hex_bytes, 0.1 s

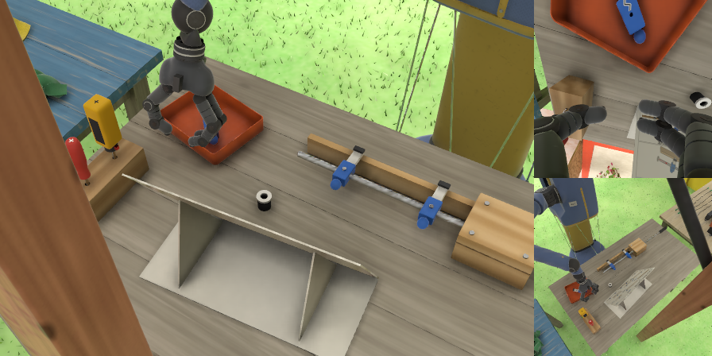R -214 927 904, -18 94 -30, 93 7 -35, 45, tips 0 -35 159, 15 32 161, -15 32 161. Camera 1043, -3 76 65, 100 4 0

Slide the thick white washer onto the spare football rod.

7CC91A8307DE88478AC1080082C7F38007CE7EC8007D77EA
